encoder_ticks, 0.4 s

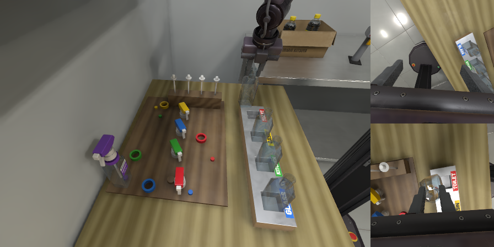R joints 51 124 -83 130 -70 -6 68, 130 -507 228, -23 -13 -97, -50 87 0, 25. L joints 146 -8 -135 98 -28 48 -159, 441 -50 386, 0 0 -100, 0 -100 0, 110. Torso joints 922. Base. Camera 723 -284 562, -52 -49 -70, -67 74 -2
2629,3462,1103,3527,1246,1980,2819,25,3707,1958,515,3166,1725,2594,236,110,922,0,0,2048

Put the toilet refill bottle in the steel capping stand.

2612,3425,1041,3578,1290,1928,2959,18,3707,1957,515,3165,1725,2594,236,110,922,0,0,2048
